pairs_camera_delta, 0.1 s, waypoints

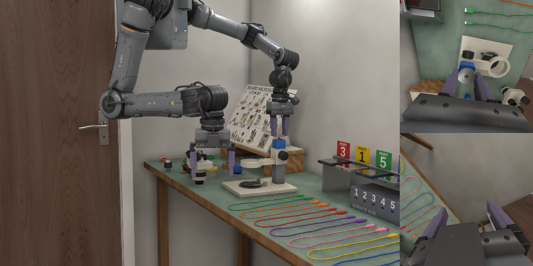R 35 110 1409, 0 99 16, -100 1 -7, 94. L 308 0 1936, 0 99 16, -94 6 -33, 38. Base. Camera 528, 0 -99 -16

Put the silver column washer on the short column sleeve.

R: position x=+0 y=+0 z=+0 | L: position x=+0 y=+1 z=+1 rotation rx=+0.3 ry=-0.7 rz=-0.2 grip=-37 | base forward=+0 left=+0 turn_left=+0.0
